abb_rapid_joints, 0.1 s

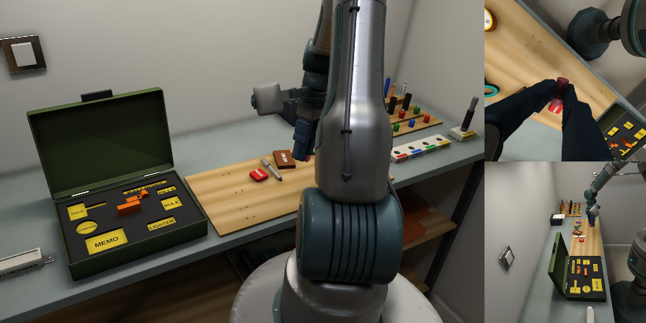R joints 31 31 111 8 48 -60, 447 -216 985, -9 18 -98, -39 90 19, 17. Torso joints 244. Base. Camera -265 309 1572, 73 -37 -57, -44 -90 2
MoveAbsJ [30.6,30.9,110.5,8.3,48.2,-59.9], vmax, fine, tool0;
g_MoveTo 17.0;
Set_torso [244.4];
Set_base [0.0,0.0,0.0];

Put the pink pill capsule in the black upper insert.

MoveAbsJ [22.0,30.5,111.4,7.5,48.7,-65.2], vmax, fine, tool0;
g_MoveTo 11.3;
Set_base [0.0,-0.1,0.0];
